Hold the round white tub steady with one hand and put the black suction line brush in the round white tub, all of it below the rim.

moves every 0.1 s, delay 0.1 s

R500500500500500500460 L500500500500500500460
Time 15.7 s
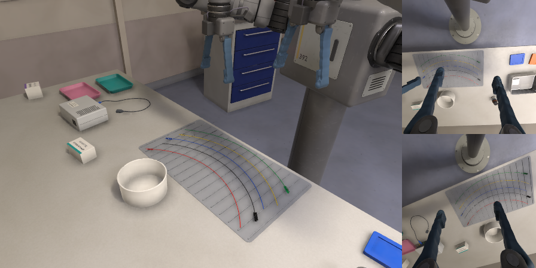C535 R511582450500600500549500413124e485534528 L558565406500600500549500413124e595523335

R498501496499503499460 L498504496501497500460
R494503491497508498460 L494511489501491500460
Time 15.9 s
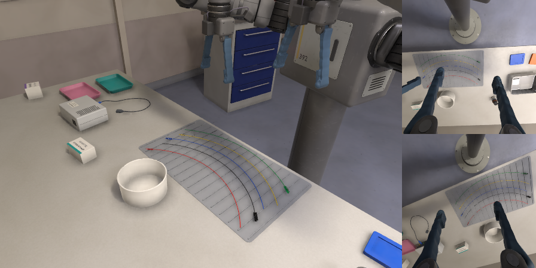C535 R511582450500600500549500413124e485534528 L558565406500600500549500413124e595523335

R488507482494516497500 L487523478503484499500
R482511473491523495460 L481535468504477499500
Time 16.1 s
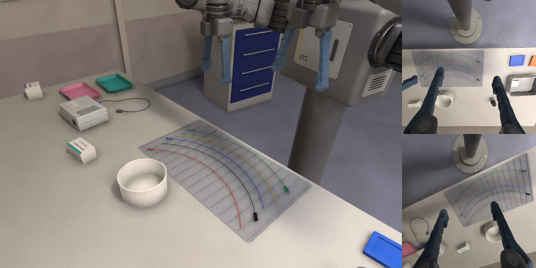C535 R510583448501600498544498410098e485535528 L557568404500600501554501416122e596525334

R478514466489528492460 L477545461505473499460
R476516463489530491460 L476551458505472499460
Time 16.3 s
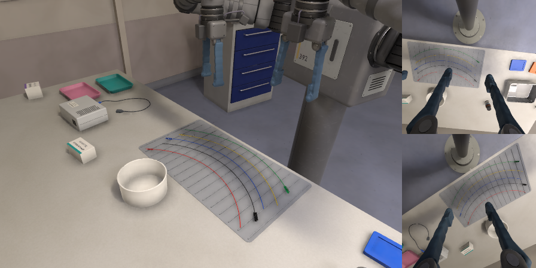C535 R508584445503600494534493406084e485539527 L555572400501600503562502422086e599529331

R474517462489530489460 L476554459505473499460
R473517461489530488460 L477556460504474499465
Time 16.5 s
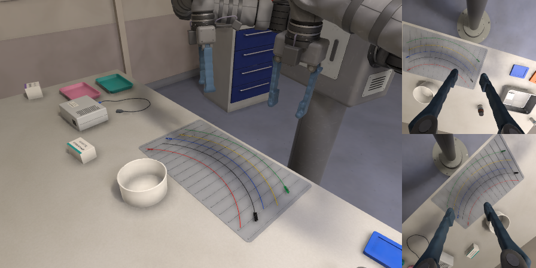C535 R502587437508599485512484402066e484545526 L549583391501600508577504437044e603536328

R473519460489529487478e500542490 L477557461504476498500
R473520459489529486500 L478558463504477498500
